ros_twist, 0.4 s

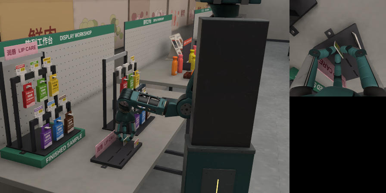R 207 369 42, 0 0 -100, -98 -18 0, 15, tips 0 -15 153, 14 8 153, -14 8 152. Base. Camera -1119 249 700, 95 2 -32, 3 -100 3

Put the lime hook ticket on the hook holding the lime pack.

twist: {linear: {x: -0.002, y: 0.001, z: -0.003}, angular: {x: 0.00, y: 0.00, z: 0.00}}
gripper: {position: 0.002}
thumb: {thumb_x: 0.000, thumb_y: 0.017, thumb_z: 0.000}
index: {index_x: -0.015, index_y: -0.009, index_z: 0.001}
middle: {middle_x: 0.011, middle_y: -0.006, middle_z: 0.000}
cmd_vel: {linear: {x: 0.000, y: 0.000}, angular: {z: 0.000}}
